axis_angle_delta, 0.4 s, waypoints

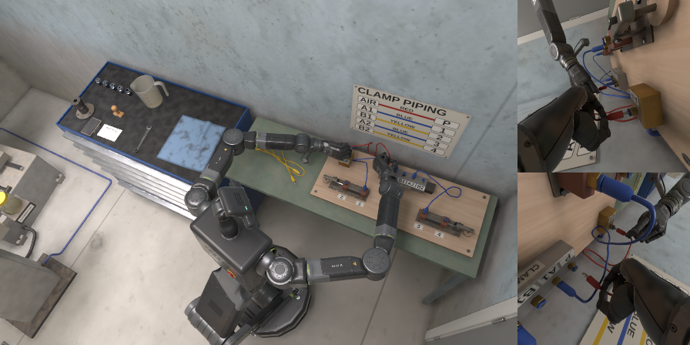R 724 -242 123, 95 0 -32, -7 98 -20, 0, tips 18 38 107, 19 51 108, 6 45 62, -10 43 55, -22 42 51. L 677 -70 100, 88 -30 -37, 26 95 -14, 0, tips 17 -38 107, 19 -51 108, 7 -45 63, -10 -43 56, -22 -42 51. Base. Camera -91 -534 1594, 25 42 -87, 66 -73 -16

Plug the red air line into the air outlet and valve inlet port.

right position: 0.0 0.0 0.0; thumb: 0.2 1.6 -1.0; index: 0.3 -1.6 -1.2; middle: 0.0 0.0 0.1; ring: 0.0 0.0 0.0; little: 0.0 0.0 0.0
left position: 0.0 0.0 -1.6; rotation: 0.42 0.91 -0.04 0.3; gripper: 0.0; thumb: 0.3 -2.1 -1.4; index: 0.5 1.8 -1.4; middle: 0.0 -0.1 -0.1; ring: -0.1 0.0 -0.1; little: 0.0 0.0 0.0
base: 0.0 0.0 0.0
